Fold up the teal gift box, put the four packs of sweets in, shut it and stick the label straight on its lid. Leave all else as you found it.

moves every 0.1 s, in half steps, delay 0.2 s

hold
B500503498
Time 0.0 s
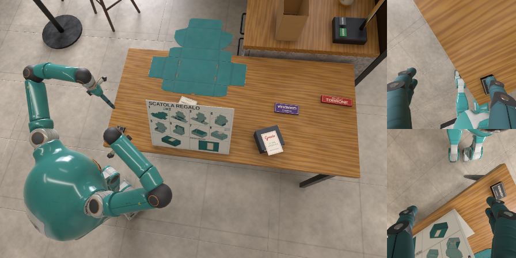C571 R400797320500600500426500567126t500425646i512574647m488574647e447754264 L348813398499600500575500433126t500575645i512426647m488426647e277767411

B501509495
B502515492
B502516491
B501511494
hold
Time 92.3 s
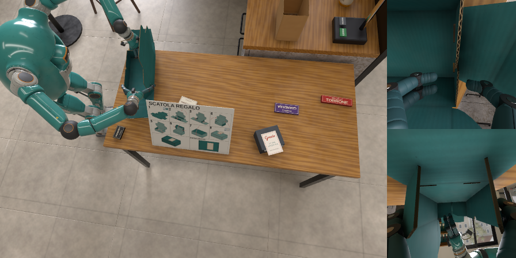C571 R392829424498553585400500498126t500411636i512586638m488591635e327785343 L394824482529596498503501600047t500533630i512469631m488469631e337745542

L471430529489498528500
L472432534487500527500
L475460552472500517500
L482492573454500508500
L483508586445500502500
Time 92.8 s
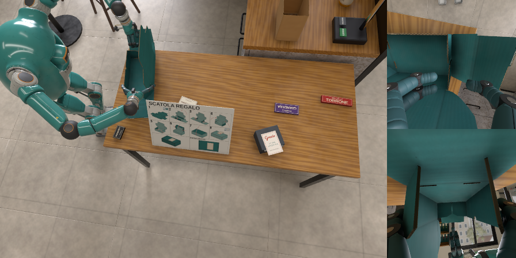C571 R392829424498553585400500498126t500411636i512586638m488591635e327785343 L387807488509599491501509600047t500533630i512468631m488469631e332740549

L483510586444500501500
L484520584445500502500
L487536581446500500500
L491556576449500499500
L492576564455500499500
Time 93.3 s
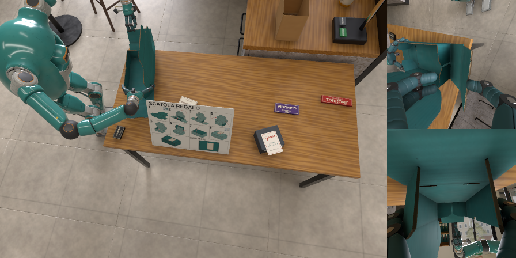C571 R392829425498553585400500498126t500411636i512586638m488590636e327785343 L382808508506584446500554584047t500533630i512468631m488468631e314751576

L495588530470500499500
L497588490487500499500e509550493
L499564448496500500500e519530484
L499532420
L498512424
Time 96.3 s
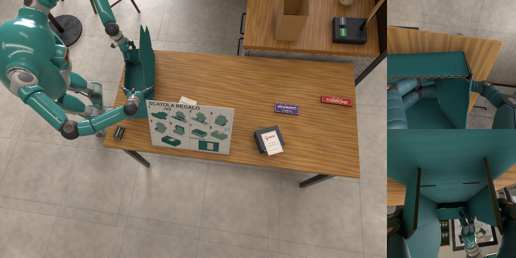C571 R392829424498553585400500498126t500410635i512586638m488591635e327785343 L378831478521598496506503600049t500534629i512467632m488468630e336737538

Lt500500502i500501500m500505500
L500502500
L499504502m500505500
L500506504m500505500
L500506504501502498500m500505500e499494497
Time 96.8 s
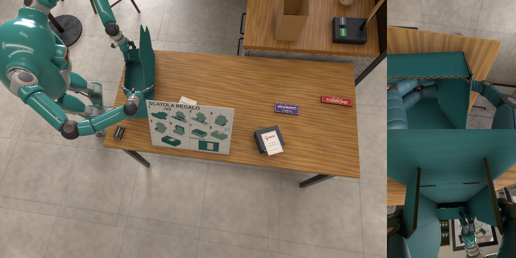C571 R392829425498553585400500498126t500410635i512586639m488591635e327785343 L378831478521598496506503600048t500534631i512467631m488471630e336737538

L500504504m500505500
L500502504m500501500
L500504504t500496498i500503499m500501499
L500504504m500501499
L500504504
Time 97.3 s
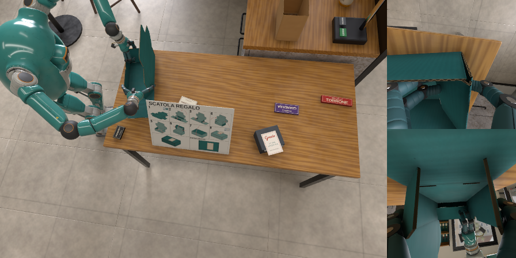C571 R392829425498553585400500498126t500410635i512586639m488591635e327785343 L378832479521598496507503600045t500534631i512468631m488476630e336736538

L500504504t500497499i500504499m500503500
L500504506t500497499
Li500504499m500503500
Rm500496503 L500504504501500498500t500498500m500504500
Ri500499501m500494504 L500504504t500498500
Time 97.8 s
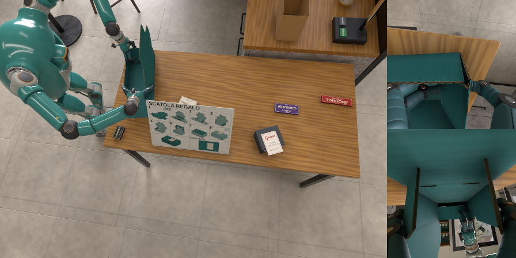C571 R392829425498553585400500498126t500410636i512586639m488590636e327785343 L378833480521598496507503600038t500529629i512471630m488477630e336737539

L500504506t500498500i500503500m500504499
Rm500495503 L500504506t500498500m500504499
Rm500495503 L500506506t500497499m500505498
L500506506i500503500
Lt500497499i500504499m500506498
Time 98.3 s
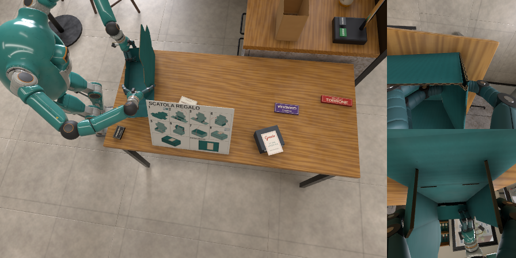C571 R392829425498553585400500498126t500410636i512586639m488588638e327785343 L378833481522597496507503600034t500527629i512473630m488479630e335737539

Rt500502502 L499504502501500498500t500497500
L499506502503500497500t500496500i500504499m500506498
Rt500503502m500495503 L500508500503500497500t500496500m500506498
Ri500499500m500494503 Lt500495499i500503500m500506498
Rt500504502i500499501 Lt500495499i500504500m500506498
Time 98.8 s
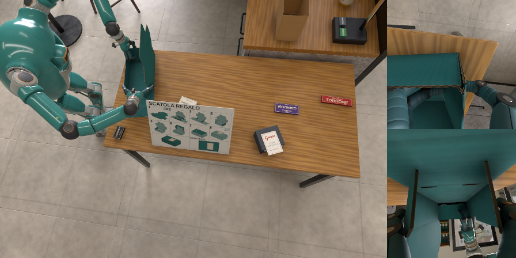C571 R392829425498553585400500498126t500410636i512585639m488587638e327785343 L378834482523597497507501600026t500524628i512477629m488483629e336737539

Ri500498501m500493504 L498504499501502498500t500494499i500504500m500506498
Rt500504503m500493504 Lt500493499i500504500m500507498
Ri500496502 Lt500492498i500504499m500508497
L499504497i500505499m500509497
Rt500507504i500494503m500491505 Lt500491497i500505499m500509496
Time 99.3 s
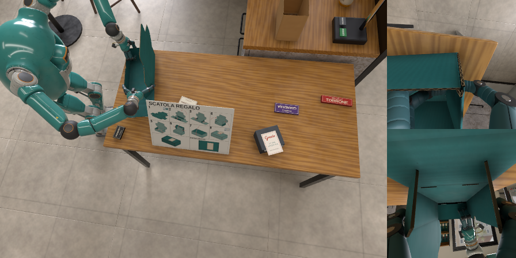C571 R392829424498553585400500498126t500411636i512584640m488586639e327785343 L378835482524597498507501600022t500522628i512480630m488485629e336737539

Ri500493503m500490505 Lt500490497i500505499m500510496
Rt500508504i500492503m500489505
Rt500509505i500492504m500489505 Lt500489496i500505498m500510495
Ri500491504m500488505
Rt500510506i500490505m500488506 Lt500489495i500506497m500511494
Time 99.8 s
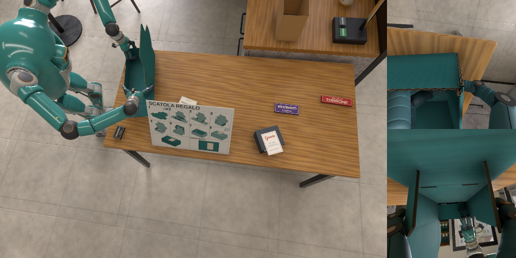C571 R392829424498553585400500498126t500411637i512583641m488585639e327785343 L378835483524597498506500600019t500521628i512482630m488486630e336737539

Ri500489505m500488506
Rt500506503i500493503m500493503
Rt500501500i500499500m500499500 Lt500488495i500506497m500512493
Rt500499499i500502499m500501499
Rt500498498i500503498m500503498 Lt500487494i500507497m500512492
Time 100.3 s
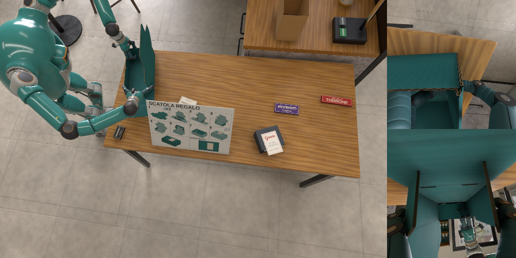C571 R392829424498553585400500498126t500410637i512582641m488584640e327784343 L378835483524597498506500600018t500520628i512483630m488487630e336737539

Rt500497497i500504497m500503497
Rt500494495i500508495m500506496 Lt500485493i500509496m500515491
Rt500488489i500518489m500515491
Rt500488489i500518488
Rt500490491i500515488m500508495 Lt500485493i500509496m500516490
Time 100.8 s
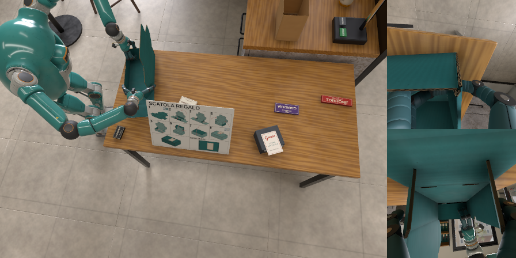C571 R392830424498553585400500498126t500406633i512588637m488589636e327785343 L378835483524597498506500600016t500519628i512484629m488487630e336737539

Rt500494494i500509492
R503498493498500499500t500494493
R508494473489498500500i500503497
R513492456481496499500t500495496
R509494445477498499500t500498499i500496504
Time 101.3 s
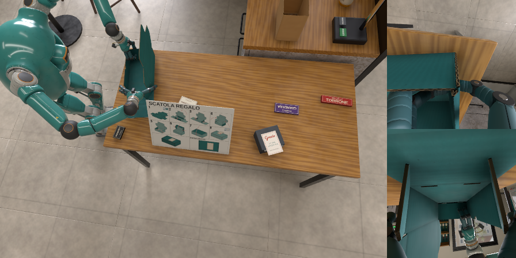C571 R392829424498553584400500498126t500399626i512609622m488602629e327784343 L378835482524597498507500600013t500517628i512485630m488488630e336737539

R505498450478500500500t500499500i500494506 Li500510496m500517489
R503500471487500499500t500501500i500494505
hold
Rt500501500
hold
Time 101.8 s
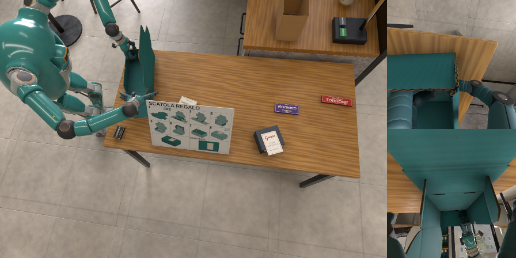C571 R394828413498567575400500496126t500397625i512604627m488602629e327777341 L378835482524597498507500600012t500516628i512486630m488489630e336737539

Rt500506506i500493505m500493505
Rt500512510i500487508m500487508
Rt500512510i500487508m500487508
Rt500512509i500489507m500489507
Rt500511508i500489508m500489507
Rt500511507i500488508m500488508
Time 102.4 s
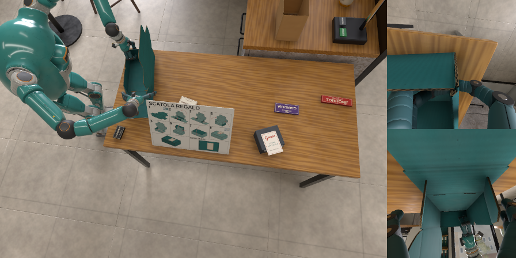C571 R394828413498567574400500496126t500410635i512589637m488590637e327777341 L378835482524597498507500600012t500516628i512486630m488489630e336737539

Rt500511506i500487506m500491505
Rt500510504i500486504m500502498
Rt500508502i500488502
Rt500505501i500495501m500505497
Rt500503500i500501500 Lt500487495i500508496m500517488
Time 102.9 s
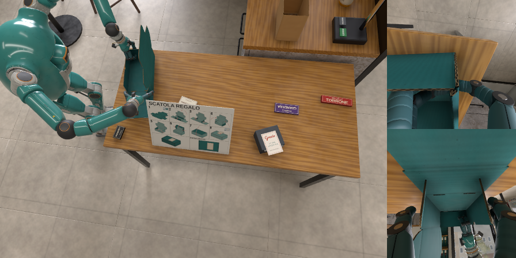C571 R394828413497567574400500496126t500426645i512571646m488581642e327777341 L378835482524597498507500600012t500516628i512486630m488489630e336737539

R500500500t500504500
Rt500510500
Rt500510500i500500501
Rt500502501i500494502m500497501
Rt500506503i500482504m500488505
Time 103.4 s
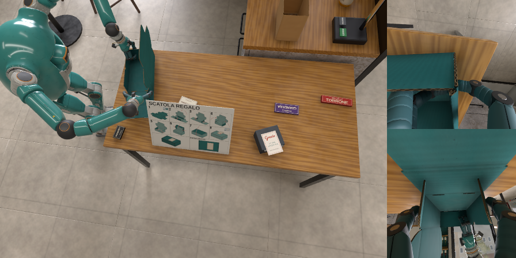C571 R394828413498567574400500496126t500434646i512572646m488585640e327777341 L378835482524597498507500600011t500516628i512486630m488489630e336737539

Rt500519504i500473505m500480508
Rt500529503i500476504m500478508
Rt500522502i500487502m500486505
Rt500513498i500492499m500489504 Lm500517486
Rt500500498i500498498m500494503
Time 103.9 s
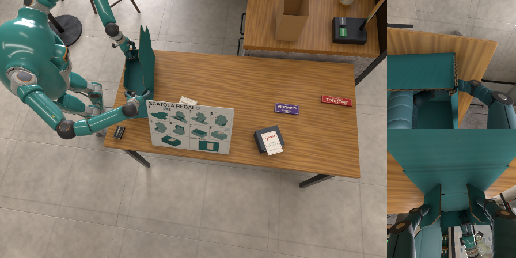C571 R394828412498567574400501496091t500452650i512552650m488568647e327777341 L378835482524597498507500600011t500516628i512486630m488489630e336737539

Rt500494497i500500497m500497502
Rt500492498m500498501
Rt500493498i500503498m500500498
Rt500498499i500500499
R500500506t500501499
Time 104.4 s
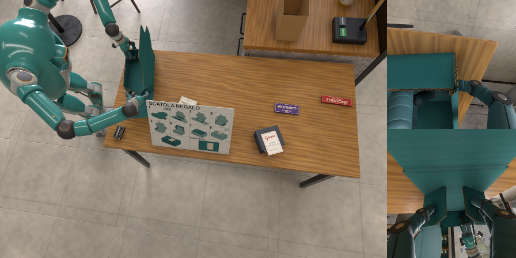C571 R394828412497567574400500496081t500456647i512546648m488563650e327777341 L378835482524597498507500600011t500516628i512486630m488489630e336737539

R500500511t500503499i500498499m500498499
R500500511
R500502511m500497500
R500500511t500502500i500499500
R499500513t500501500m500496500
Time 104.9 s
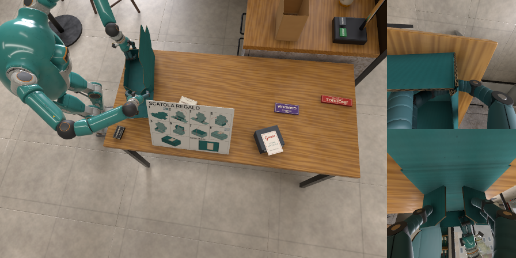C571 R394828413498567574400501496081t500455646i512545647m488563647e328777341 L378835482524597498507500600011t500516628i512486630m488489630e336737539

R499500513i500498500
R499502513t500498500i500502500m500496500
R499500513i500501501m500496501
R499500513i500502501
R499500513t500497500i500502500m500499500
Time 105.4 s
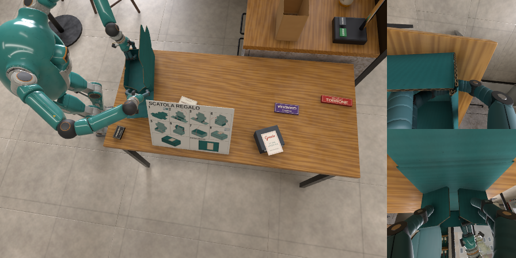C571 R394828415498567574400501496079t500456645i512545647m488559647e328777342 L378835482524597498507500600011t500516628i512486630m488489630e336737539

R499500514t500496501i500503500m500501500
R499500514
R499502514t500497500i500502500m500502500
R499502513
R498502516t500501500i500499500m500501500
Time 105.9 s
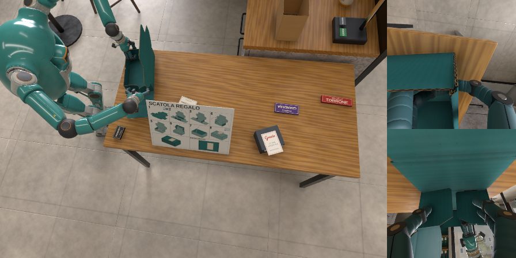C571 R394828418498567574400501497083t500452646i512548647m488558647e329778342 L378835482524597498506500600011t500516628i512486630m488489630e336737539

R499500525t500502500i500498500m500499500 Lt500489496m500518486
R498500538t500503500i500497500m500498500
R496502548t500504500i500497500
R498502555t500502500i500499500e520496521
R497500557t500498500i500501500m500502500e521496523
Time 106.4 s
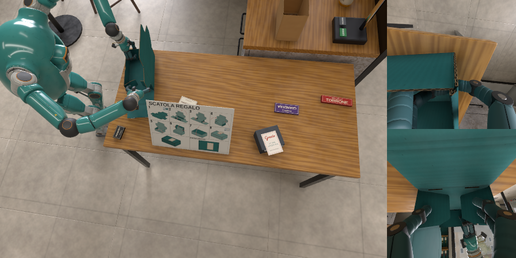C571 R394828423498567574400500497079t500455646i512546647m488556647e331778345 L378835482524597498506500600011t500516628i512486630m488489630e336737539

R497500552t500496500i500502500m500503500
R499500540t500495500i500503500m500504500
R499502530t500496500
R500500515t500497500m500503499
hold
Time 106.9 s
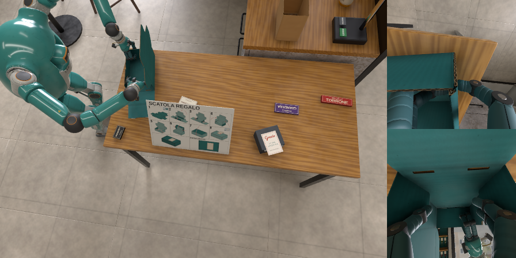C571 R393828436498567575400500496082t500453646i512547647m488557648e334778349 L378835482524597498506500600011t500516628i512487630m488490630e336737539

Rt500501500i500499500m500499500
Rt500503500i500498500
Rt500502500
Rt500495501i500504500m500502500
Rt500486500i500512500m500505499
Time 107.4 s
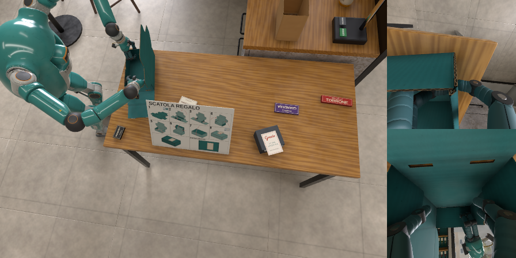C571 R393828438498567575400501496082t500453646i512547647m488557647e335778350 L378835482524597498506500600011t500516628i512487630m488490630e336737539

Rt500484499i500515499m500506499
Rt500486498i500511499m500506499
Rt500487498m500507499
R503500499498500499500t500486497i500503500m500508498
Rt500484497i500504500m500509498 Lm500517485
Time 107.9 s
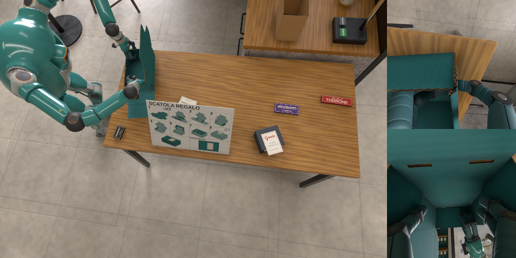C571 R393828438497567575400500496097t500444647i512560647m488558648e335778350 L378835482524597498506500600011t500516628i512487630m488490630e336737539

Rt500484496i500505499m500511497
Rt500482495m500512497
Rt500481494i500506498m500514496
Rt500479494i500507498m500515496
Rt500478493i500508498m500516495
Rm500517495
Rt500477492i500509497m500519494
Rt500476492i500510497m500520494
Rt500475491m500521493
Ri500511497m500522493
Rt500474490i500512496m500523492
Rt500473490i500513496m500524492
Rt500472490m500525491
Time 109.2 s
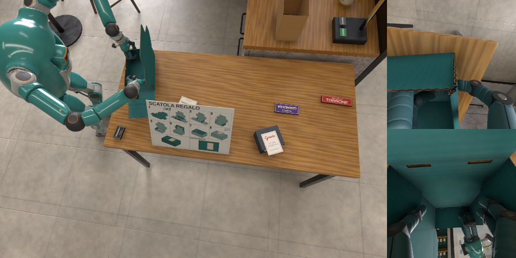C571 R393828437496567574400500495099t500443647i512559648m488557648e335778351 L378835482524597498506500600010t500516628i512487630m488490629e336737539

Ri500514496m500526491
Rt500471489m500527490
Ri500515496m500528490
Rt500469489i500515495m500529489
Rt500467488i500516494m500530488
Ri500516494m500531488
Rt500467487i500517494m500532487
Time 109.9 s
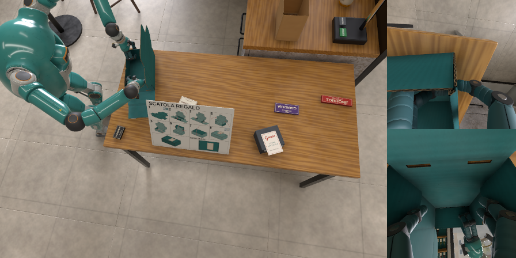C571 R392828437496567574400500495098t500444647i512560648m488557648e335778351 L378835482524597498506500600010t500516628i512487630m488491629e336737539

Rt500463487i500519494
Rt500461486m500534486
R503494497t500460485i500520493m500535485
R504474489496502499500i500521493m500536485
R505450476490502498500t500474494i500511497m500518494 Lt500486495i500508496m500518486
R505428461481502499500t500485499i500502499m500506498
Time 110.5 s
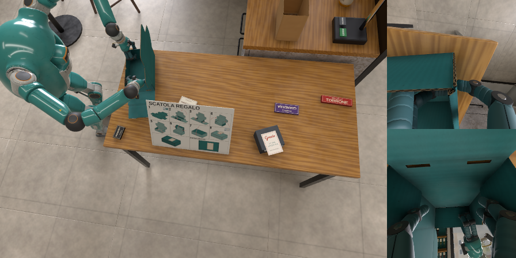C571 R392827437496567574400500495093t500447647i512559648m488557649e335778351 L378835482524597498507500600009t500515628i512488630m488491628e336737539

R502418458475502499500t500495499i500497500m500499499 Lt500489495i500510495m500519486
R496410473470502499500t500505500i500494501m500496501
R486416492470502499500t500497498i500503499m500503499
R484430502475500499500m500505499
R486452507483500500500t500495498 Lt500491496i500504498m500516488
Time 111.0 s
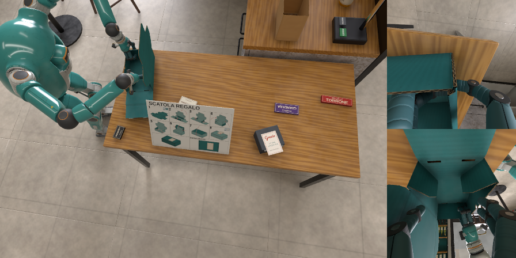C571 R392807430498581559400500496098t500442647i512557648m488557648e335762348 L378835482524597498507501600005t500513629i512490629m488492628e336737539

R493478506491500501500 Lt500494498i500502499m500515489
Lt500493497i500503499
Ri500501500 Lt500491496i500505497m500516488
R500500500 Lt500489495i500506497m500517487
Lt500488494i500507496
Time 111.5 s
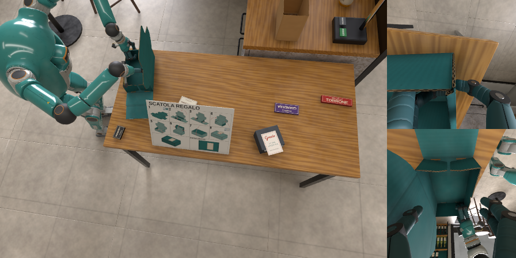C571 R389799431498587550400500496109t500436645i512562646m488562647e337754351 L378835482524597498507500600005t500513629i512490630m488492628e336737539

Lt500487493i500508496m500519486
Rm500501500
Rt500497501i500503501m500503501
Rt500494501i500506501m500507501
hold
Rt500494501i500506500m500507500
Rt500496500i500505499m500505499
Rt500496499
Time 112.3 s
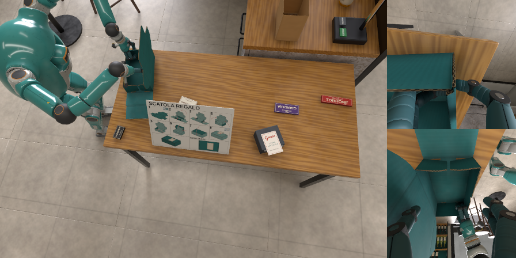C571 R389799431498587550400500496122t500430646i512569647m488570647e336754351 L378835482524597498507500600005t500513629i512491630m488492628e336737539

Rt500496499i500502500
Rt500496499
Rt500497499
hold
R501500503500502500500t500506499i500493500m500493500
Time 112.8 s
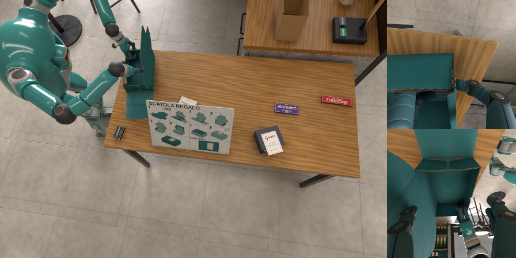C571 R389799431498587550400500496126t500425646i512574647m488574646e336754351 L378835482524597498507500600005t500513629i512490630m488492628e336737539

R502502512499506502500t500512500i500488500m500488500
R503504520499510504500t500511500i500489500m500488500
R504506527499514508500t500510500i500490500m500489500
R505506532499518508500t500507500i500490500m500489500
R504506534499518508500t500506500i500490500m500489500
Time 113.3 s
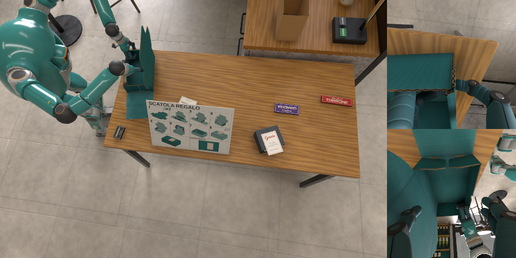C571 R390799433499587550400498500110t500435646i512563647m488563647e337754352 L378835482524597498507500600005t500513629i512490630m488492628e336737538

R504506534499518508500t500506500i500490500m500489500
R504508534499518508500t500507499i500489499m500489496
R506508535497518507500t500507499i500489495m500488491 Lt500486492m500518487
R506506535497520507500t500508500i500489490m500487485
R504506534499520508500t500508497i500488485m500488488
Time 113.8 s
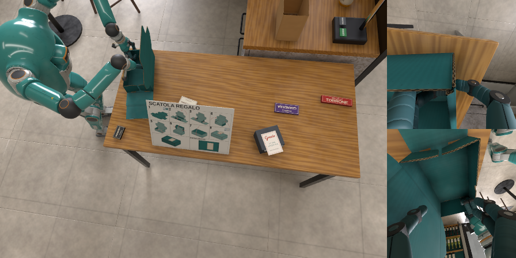C571 R391801442500587549402490517084t500446646i512548647m488546646e341754358 L378835482524597498507500600005t500513629i512490630m488492628e336737538

R505506532499518508500t500509494i500489489m500489493
R505506532499518508500t500509491i500490494m500490498
R506506533499518508500t500512487i500490498m500489499
R506508535499518508500t500511490i500489499m500494500
R504508534499518508500t500508494i500494500m500495500
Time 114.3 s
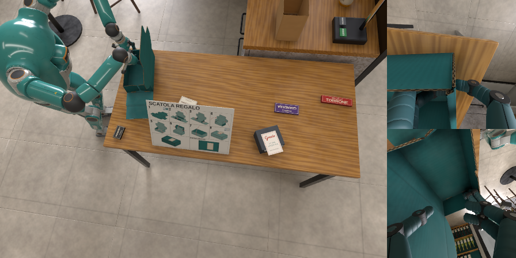C571 R392803451501588548408483534051t500460640i512529632m488526631e345753365 L378835482524597498507500600005t500513629i512490630m488492629e336737539

R505506532497518507500t500506498i500495500
R504506534497518507500t500505500
R504506534499518508500t500505500e509492532
R505506532499520508500i500499499m500499499
R506506535499520508500t500505499i500498499m500497499
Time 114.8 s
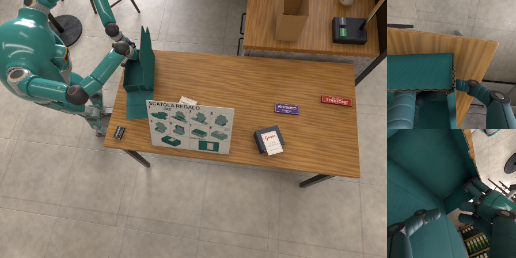C571 R393805461502589546418475551027t500474630i512518631m488518631e348752376 L378835482524597498507500600005t500513629i512490630m488492629e336737539

R506508535499518508500t500505500i500500499m500499500
R506508535499516508500t500503499i500498499m500498499
R506508535498514506500t500502500i500501500m500501500
R506508535498514506500i500501501
R508510535500512504500
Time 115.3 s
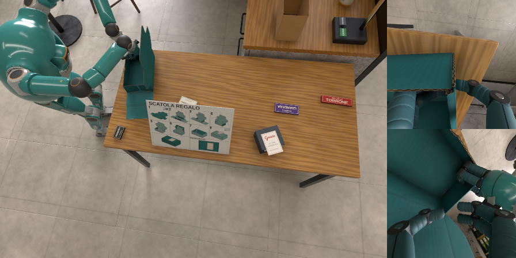C571 R394807470502589545429470563020t500480629i512517630m488517630e350752383 L378835482524597498507500600005t500513629i512490630m488492629e336737539

R508510535500510504500
R508512533
R508512533500502500500
R508512533500502500500
R509510532
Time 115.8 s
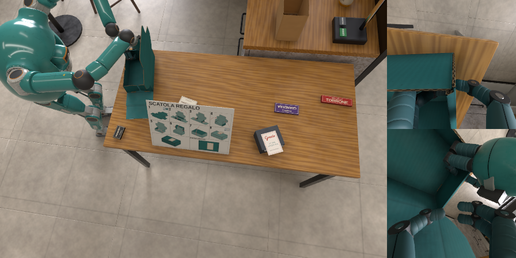C571 R396809479502590544436467570020t500481629i512518631m488517630e351754394 L378835482524597498507500600005t500513629i512490630m488492629e336737539

R507510526
R506508517
R503504508 Lt500485491m500518488
hold
hold
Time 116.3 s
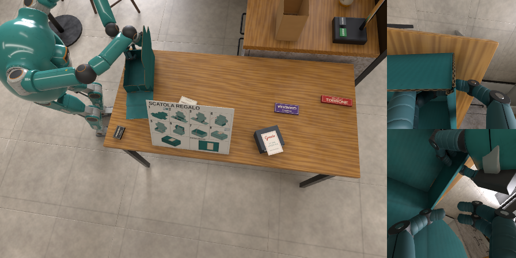C571 R398812487503590544437467571020t500481629i512518631m488517630e351756402 L378835482524597498507500600005t500513629i512490630m488492629e336737539

R501512503
R500524504500498500500
R501532503
R502530501
R501526498
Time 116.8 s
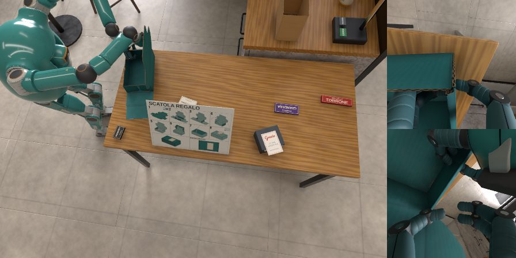C571 R398814487503590544437468571020t500481629i512518631m488517630e351757403 L378835482524597498507500600005t500513629i512490630m488492629e336737539

R501524496
R501528496t500499501
R500534496
R498536495t500496504
R497538497t500494505
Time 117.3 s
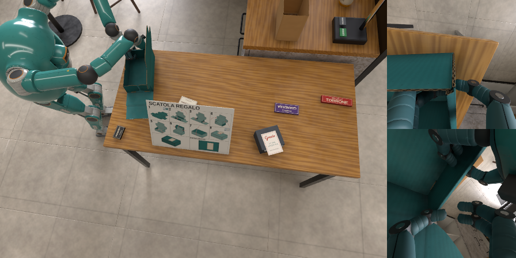C571 R399819487505590544437469571017t500484627i512518631m488517630e351760403 L378835482524597498507500600004t500513629i512490630m488492629e336737538

R497538497t500493507
Rt500491508
hold
Rt500488510
Rt500487511 Lt500486492i500506497m500516490
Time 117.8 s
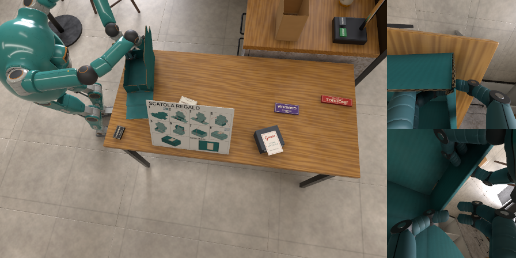C571 R399820486506590543436470571013t500488623i512518631m488517630e351760403 L378835482524597498507500600005t500513629i512490630m488492629e336737539

Rt500485511 Lt500490494i500503499m500513492
Rt500484512 Lt500493496i500501500m500511494
Rt500482512 Lt500495497i500499500m500510494
Rt500481513 Lt500496498i500499500m500509495
Rt500480513 Lt500497499i500499500m500508496
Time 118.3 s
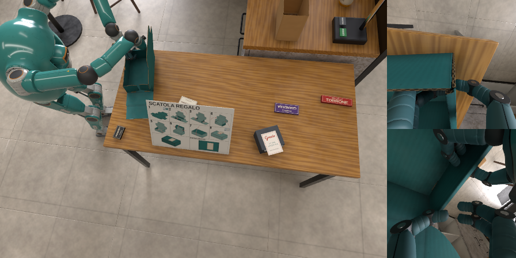C571 R399820487505590544436469571014t500486625i512518631m488517630e351760403 L378835482524597498507500600005t500513629i512489631m488492630e336737539

R496536499t500479513 Lt500498500m500507497
Rt500479512 Lt500499500i500502498m500506497
Rt500479511
Li500501498m500505497
Rt500479510
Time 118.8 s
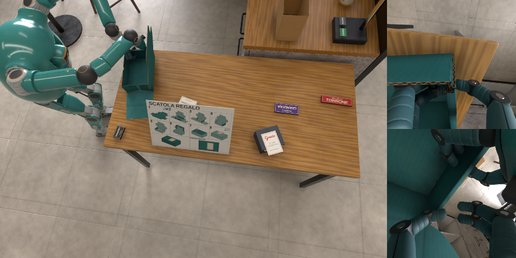C571 R398819487505590543436470571018t500483628i512518631m488517630e351760403 L377835482524597498508500600006t500514630i512489630m488493630e336737539

Lt500499500i500499500m500503498
Rt500479511 Li500500501m500501500
Rt500478511 Lt500501500i500500501m500499500
Lt500502500i500498500m500498500
Rt500478510 Lt500504500i500496500m500497500
Lt500505500i500495500m500496500
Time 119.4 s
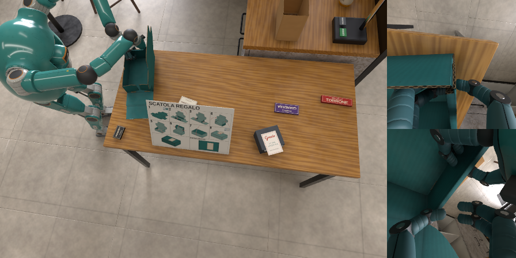C571 R398819487505590543436470571019t500482629i512518631m488517630e351759403 L377835482524597498507500600008t500515630i512488631m488491631e336737539

Rt500478510 Lt500505500i500493500m500490500
hold
hold
hold
Rt500478510
